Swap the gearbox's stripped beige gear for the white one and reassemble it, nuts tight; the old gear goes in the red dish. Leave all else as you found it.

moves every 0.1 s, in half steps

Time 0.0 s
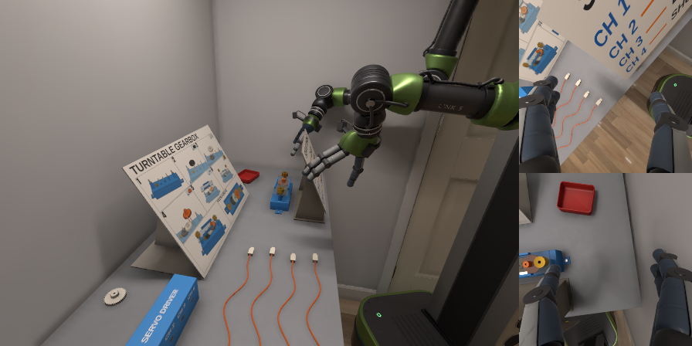C523 R540576495457589514525497597126t500425646i512574647m488574647e640511460 L548565390460589520588532536126t500575645i512426647m488426647e639508351

R502498498 L502498498t500499500i500501500m500501500
R496492501502502500500 L504496493502494502500t500491500i500509500m500509500
R483482503504506499500 L508492481505484505500t500488500i500512500m500512500
R475470505508510500500 L513482466512468511500t500489500i500511500m500511500
R470464506510510500500 L520470451519452516500t500489500i500511500m500511500
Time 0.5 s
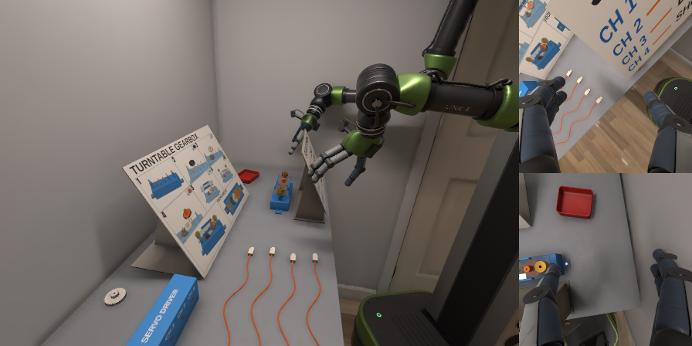C523 R537574496458589517528495596126t500425646i512574647m488574647e639511460 L548564388456588519584533544110t500564646i512437647m488437647e643509350

R473460505510508500500 L531456439525440519500t500489500i500511500m500511500
R473458503510506502500 L540442433529432520500t500489500i500511500m500511500
R476448497510502502500 L548428432533430519500t500489500i500511500m500511500
R477438493512496502500 L552416433535430519500t500489500i500511500m500511500
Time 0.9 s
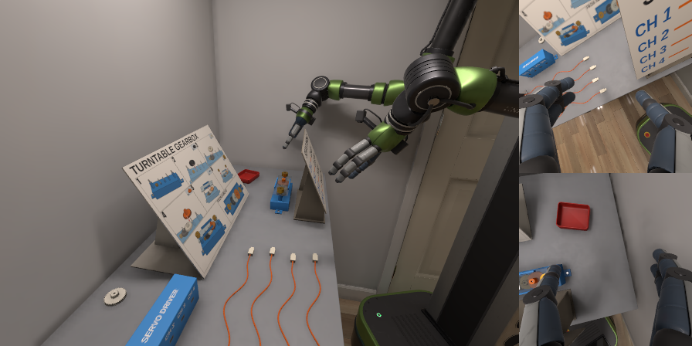C523 R533568497459588523532490594126t500425646i512574647m488574647e637511460 L553557379443581513562532572088t500553646i512448647m488448647e662512345

R483416484516484503500 L555414440535436517500t500489500i500511500m500511500
R491398474518472504500 L551418447534444515500t500489500i500511500m500511500
R505384462519460506500 L545430460528456512500t500489500i500512500m500512500
R520380453519450506500 L534446472521468508500t500488500i500512500m500512500
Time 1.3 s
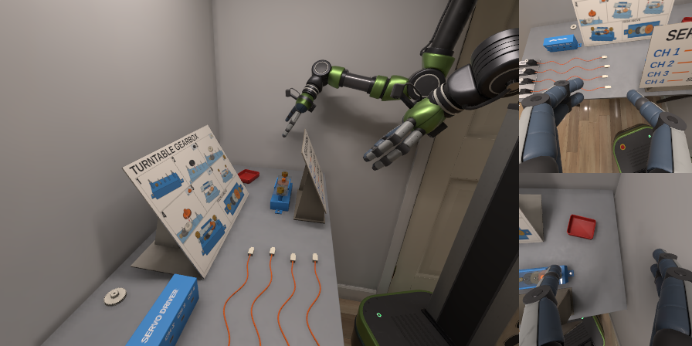C523 R530551493453584526519481596126t500425646i512574647m488574647e637511460 L562541368431573505526517595059t500538646i512463647m488463647e681510344

R533388449519446508500 L522464482513480505500t500495499i500504499m500504499
R537400448519446508500 Lt500482495i500514497m500514497
R536424454515454507500 Lt500495499i500504499m500504499
R530446463511462504500 L502498498500500502500t500484496i500513498m500513498
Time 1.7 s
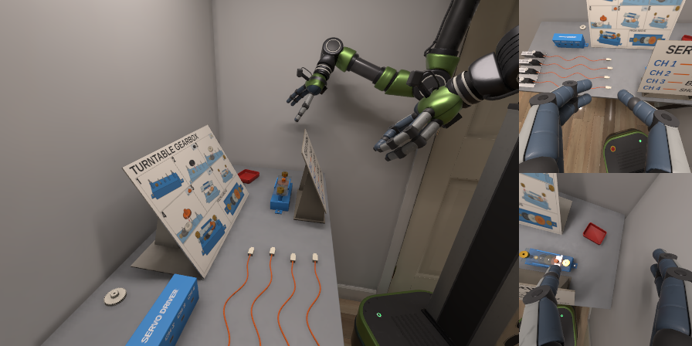C523 R535534485442579519491470595126t500425646i512574647m488574647e641511458 L564537366430571504517512598032t500524643i512475645m488475645e686509344

R531476467512468502500 Lt500505502i500497501m500497501
R535500466515470499500
R548524455521462496500
R563540439528452493500
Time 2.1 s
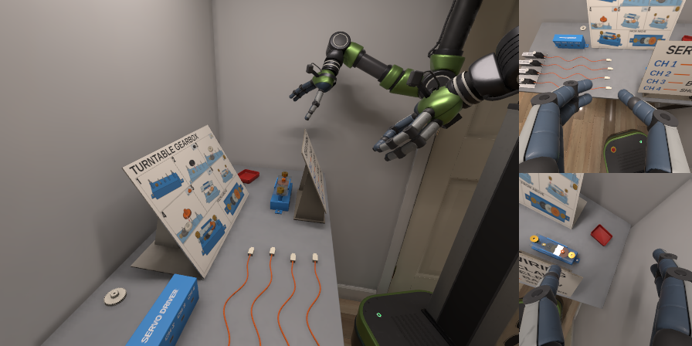C523 R540532479439578515473462589126t500425646i512574647m488574647e645511456 L564537366429571503517512598038t500527645i512473646m488473646e686509344

R574550425534442493500
R584556417536438491500
R584558417538436491500 L502500500
R584558417538436493500
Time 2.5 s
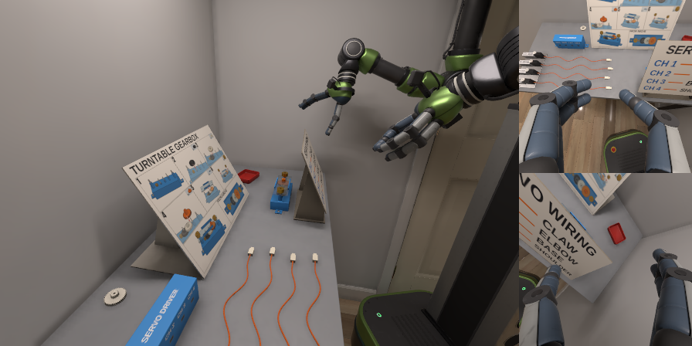C523 R553541465438578509444448564126t500425646i512574647m488574647e659511452 L565537365429571503517512598040t500529645i512472646m488472646e686509344

R579556420534436495500
R571552422527440499500
R567552422522440502500
R566556415519436506500
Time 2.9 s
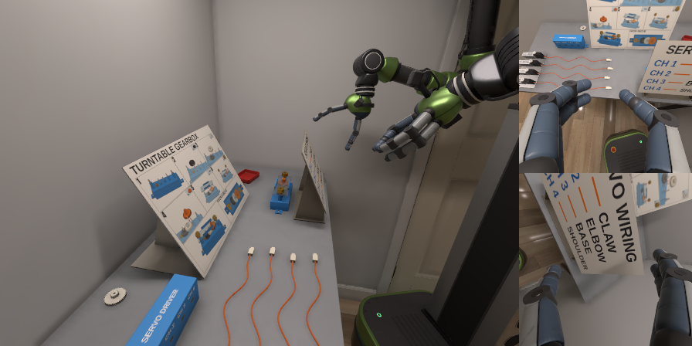C523 R566551452437578501426440529126t500425646i512574647m488574647e673509453 L564537366429571503517512598040t500529645i512472646m488472646e686509344

R569560408516432509500
R570560404516430513500
R567556411513436515500
R558550424513446515500
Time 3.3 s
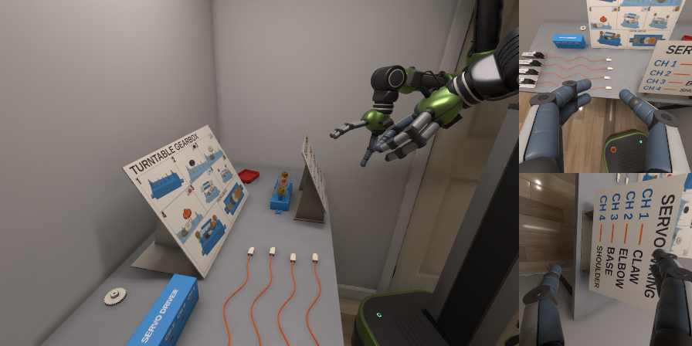C523 R577561435435574483426434493126t500425646i512574647m488574647e684505461 L565537366429571504517512598040t500529645i512472646m488472646e686509344

R545538440509458514500
R533528456508468512500
R520516471505480507500
R511510486
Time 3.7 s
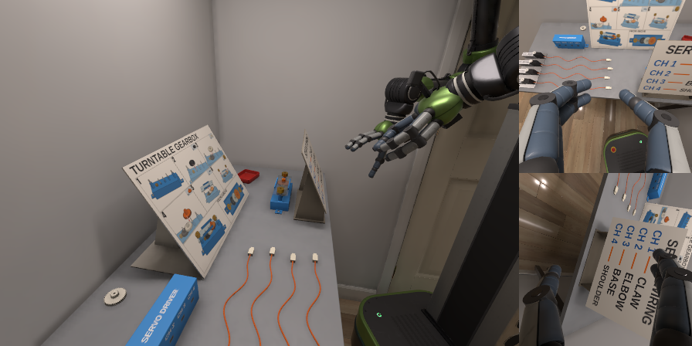C523 R583566427435571474434430475126t500425646i512574647m488574647e687502469 L565537366429571503517512598040t500529645i512472646m488472646e686509344

R505504495500496500500
R502500498
hold
hold
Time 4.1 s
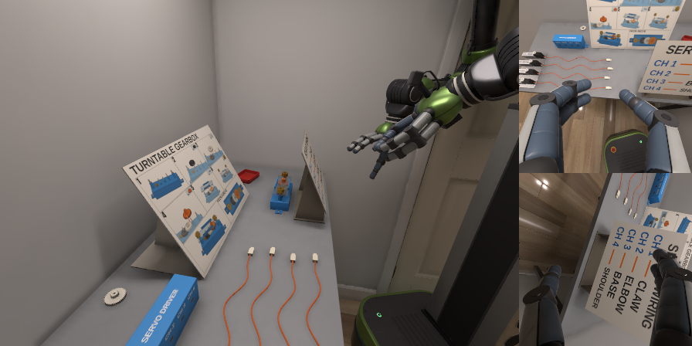C523 R584567426435571472435429472126t500425646i512574647m488574647e687502470 L565537366429571503517512598040t500529645i512472646m488472646e686509344

hold
B500500499
B503501494
B507503484
B512506472
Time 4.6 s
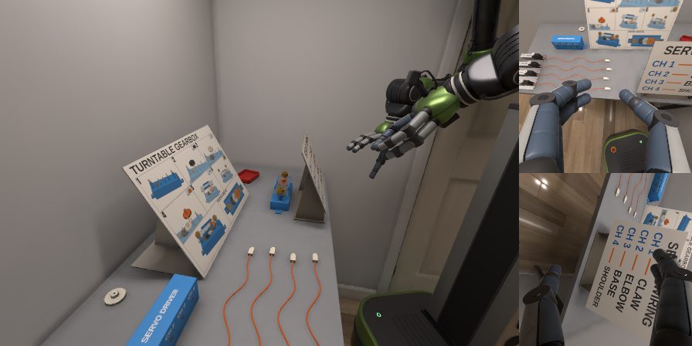C523 R584567427435571473434429474126t500425646i512574647m488574647e687502469 L563536367429570505519512597040t500529645i512472646m488472646e684509343

B517508461
B522509451
B527510442
B530512433
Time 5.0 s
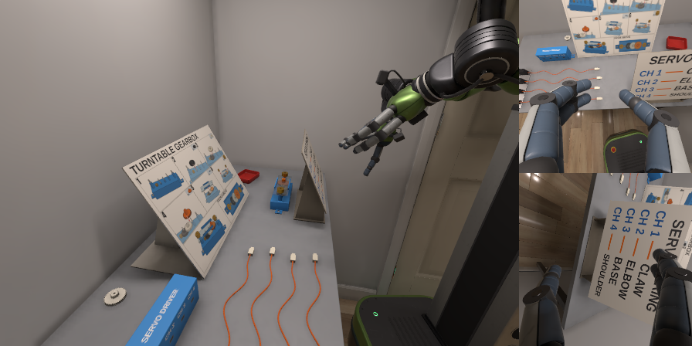C523 R581567433432571481432429481126t500425646i512574647m488574647e688502463 L554536376430570513529512595040t500529645i512472646m488472646e668509338

B533513426
B534514421
B536514418
B537514416
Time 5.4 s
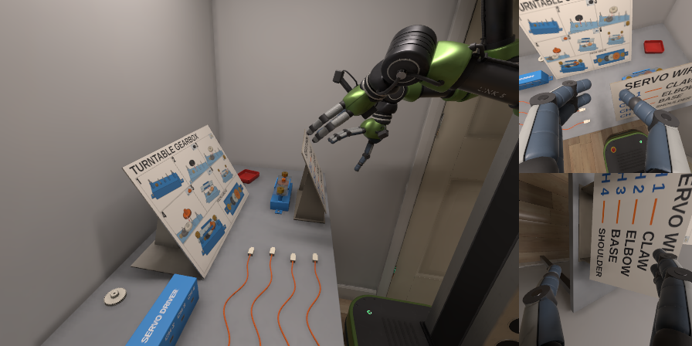C523 R576567448429571497429429498126t500425646i512574647m488574647e688502452 L536537399435571529551512585040t500529645i512472646m488472646e641509335

B538514416
B538514417
B536514419
B534513424
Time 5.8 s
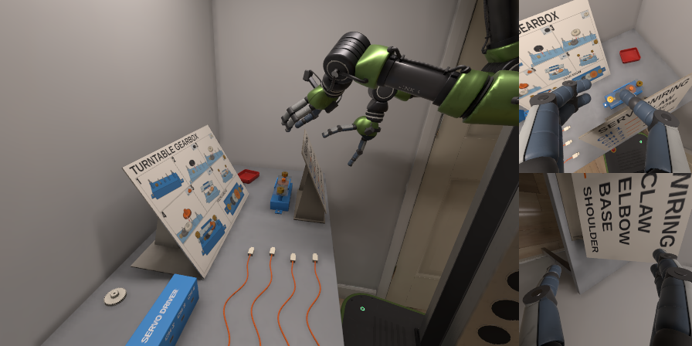C523 R575567461430571512430429513126t500425646i512574647m488574647e685502441 L525537422443571542568512573040t500529645i512472646m488472646e612509338

B531512430
B528511438
B523510446
B519508456
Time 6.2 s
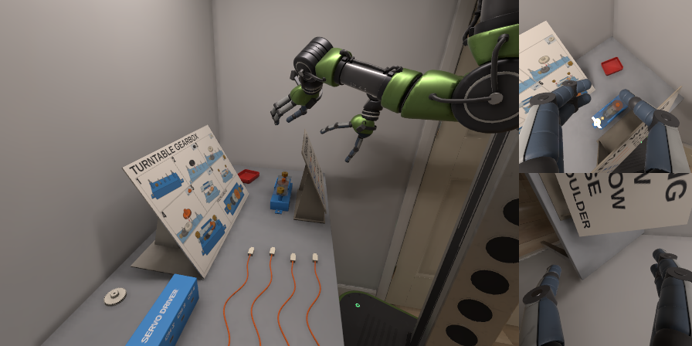C523 R576567475435571526434430527126t500425646i512574647m488574647e680502433 L520537447453571553581512557040t500529645i512472646m488472646e590509345

B515507466
B510505478
B504502489
hold
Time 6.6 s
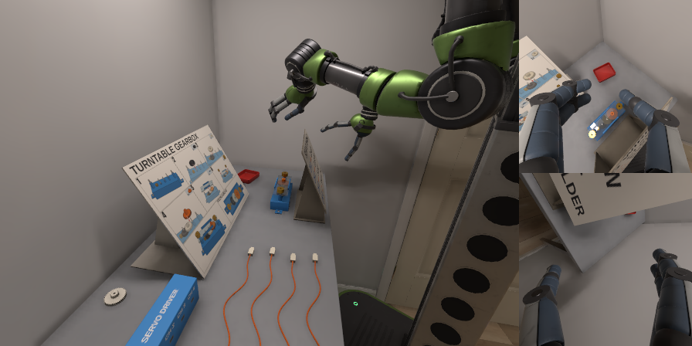C523 R577567480437571531436430532126t500425646i512574647m488574647e679502430 L519537455457571556585512551040t500529645i512472646m488472646e582509348

hold
hold
R500500500
hold
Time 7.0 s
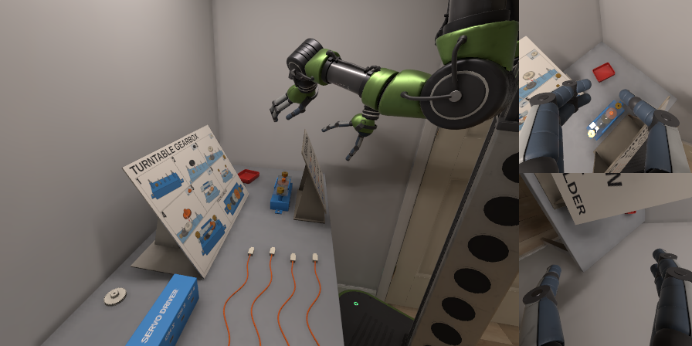C523 R578567479436571531437429531126t500425646i512574647m488574647e679502430 L520536455456570556585512551040t500529645i512472646m488472646e583509349

hold
hold
hold
hold
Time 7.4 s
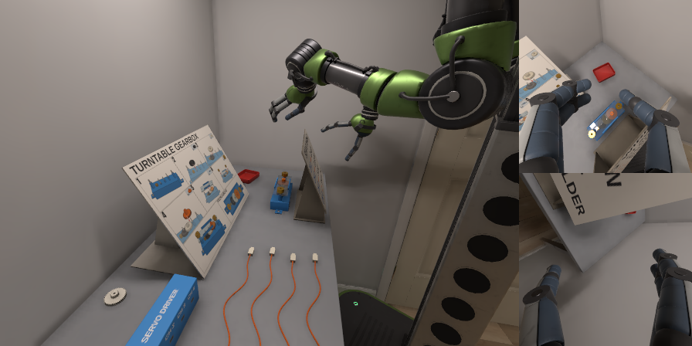C523 R578567480437571531436429532126t500425646i512574647m488574647e679502430 L520537455457571556585512551040t500529645i512472646m488472646e583509349

L500506502496502499500
L495514505492504500500
L487524514482508498500
L483534523474512497500
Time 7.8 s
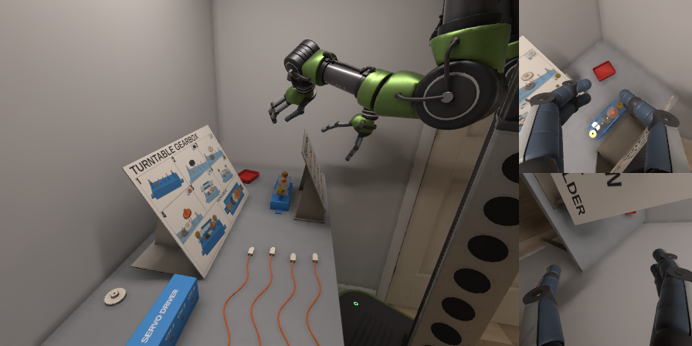C523 R578567479437571531437429531126t500425646i512574647m488574647e679502430 L519539456458573554586514548040t500529645i512472646m488472646e581510351

L479554535463520493500
L477574544453530489500
L484596550446540483500
L494608548443546478500
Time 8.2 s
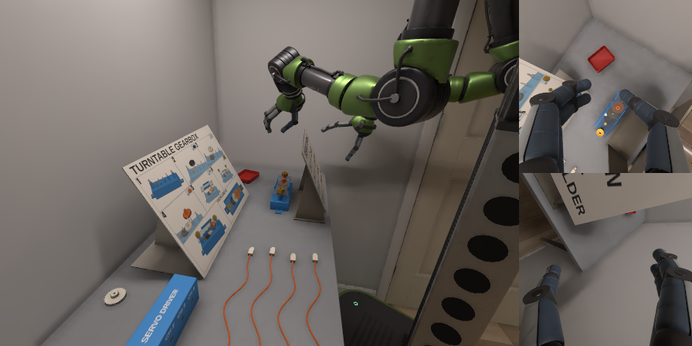C523 R578567479437571531437429531126t500425646i512574647m488574647e679502430 L516551462469586540593519530040t500529645i512472646m488472646e568512367

L512614541444548474500
L526608534446548473500
L532594523452542476500
L534576513459534480500
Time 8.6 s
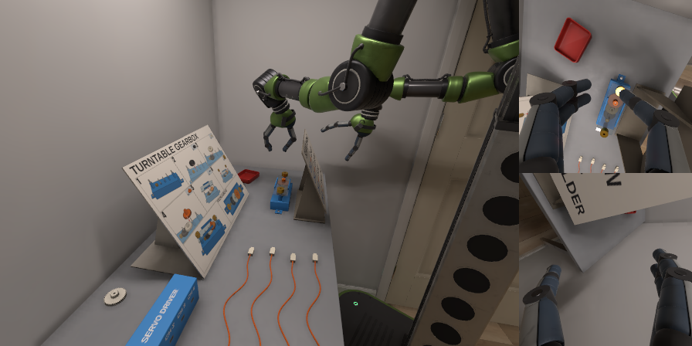C523 R578567480437571531436430532126t500425646i512574647m488574647e679502430 L519570468491598515600509498040t500529645i512472646m488472646e554507388

L528558504468524485500
L520542502480516490500
L511524498489510494500
hold
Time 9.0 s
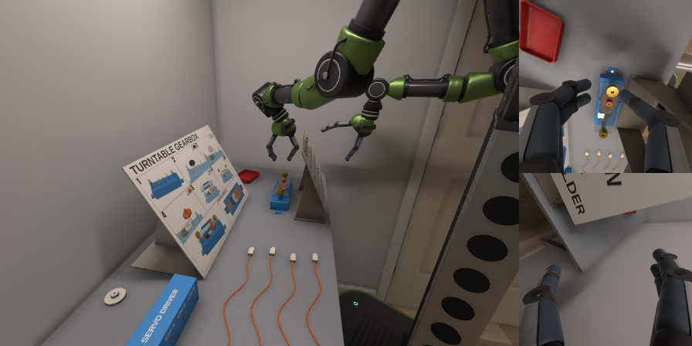C523 R578567480437571531437429532126t500425646i512574647m488574647e679502430 L523579469499600501599501486040t500529645i512472646m488472646e549503399

L503502496
hold
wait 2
L498500500500504500500
L496502501500508502500
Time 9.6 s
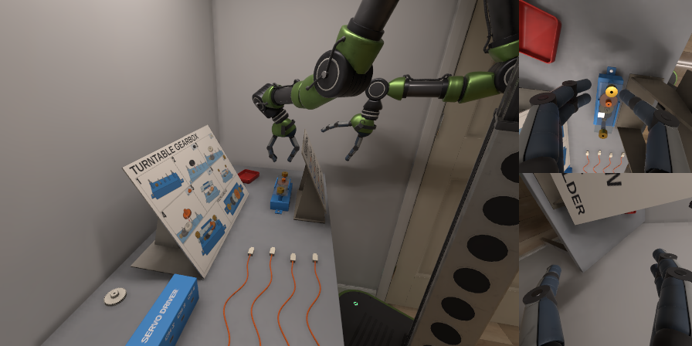C523 R578567480437571531437429532126t500425646i512574647m488574647e679502430 L523579469500600500599500484040t500529645i512472646m488472646e549503399

L494502501500516502500
L494504501500524502500
L493508496504534503500
L493512493506542501500
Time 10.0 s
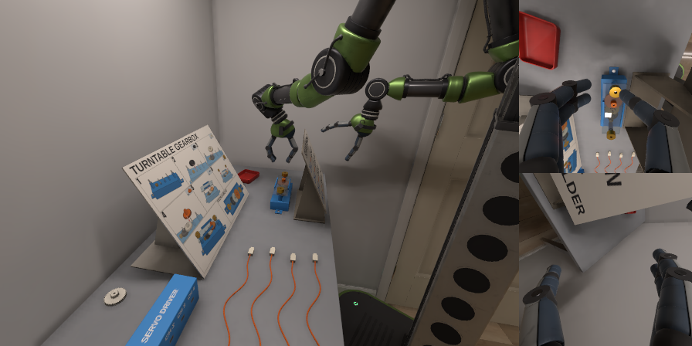C523 R578567480437571531437429532126t500425646i512574647m488574647e679502430 L522580469499600501596501472040t500529645i512472646m488472646e548501402

L504518482506544499500
L513524474505544497500
L527528467498542498500
L531528465494538499500
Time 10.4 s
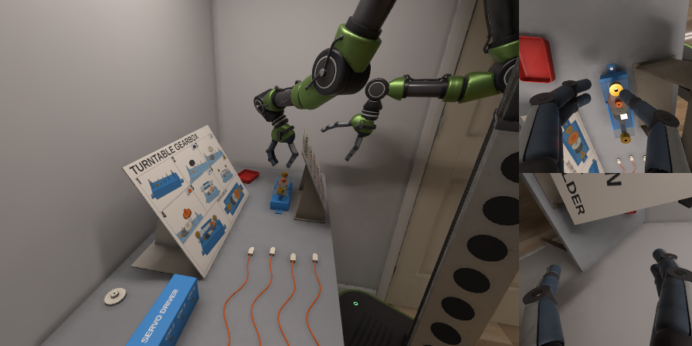C523 R578567480437571531437429532126t500425646i512574647m488574647e679502430 L523584466500600504586502448040t500529645i512472646m488472646e549502401

L526526475494526501500
L516526483496516501500
L507522493498506502500
L503518496
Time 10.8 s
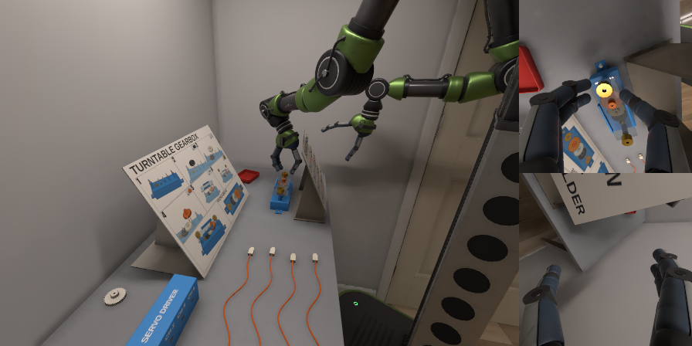C523 R578567480437571531437429532126t500425646i512574647m488574647e679502430 L526589463500600501578500438040t500529645i512472646m488472646e550502402

hold
hold
hold
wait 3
L503498496
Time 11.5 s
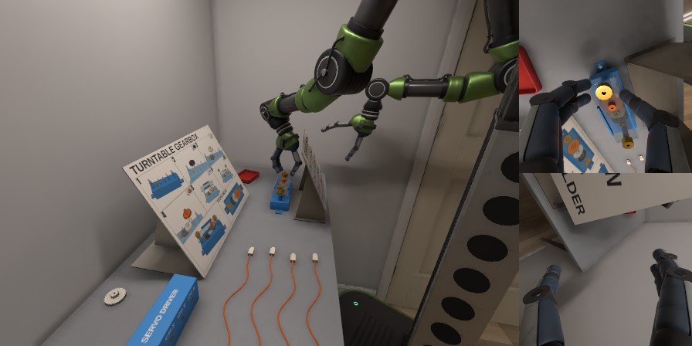C523 R578567480437571531437429532126t500425646i512574647m488574647e679502430 L526590463500600500578500438040t500529645i512472646m488472646e550502402

hold
hold
hold
Lt500497500i500503500m500503500
L498500498t500496499i500502500m500502500
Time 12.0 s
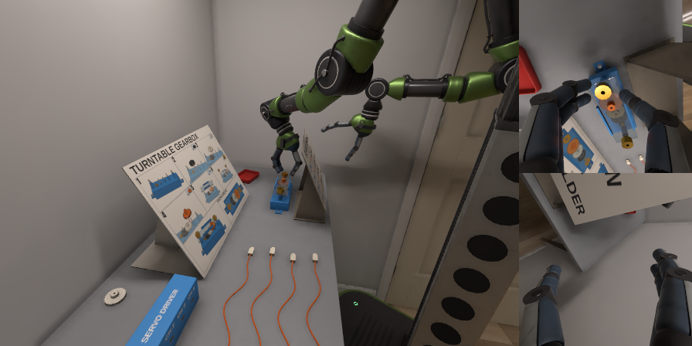C523 R578567480437571531437429532126t500425646i512574647m488574647e679502430 L527590462500600500578500438037t500527645i512473646m488473646e550502402

L499502496t500486496i500511498m500511498
L499504496t500497500i500502500m500502500
L501506496t500488497i500509498m500509498
Lt500506502i500497501m500497501
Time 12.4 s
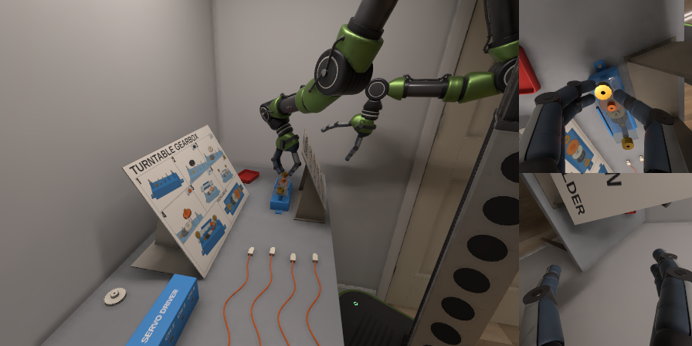C523 R578567480437571531437429532126t500425646i512574647m488574647e679502430 L526591462500600500579500438021t500518643i512480645m488480645e550502402

L500504498
L500504498
L500506498t500504501
hold
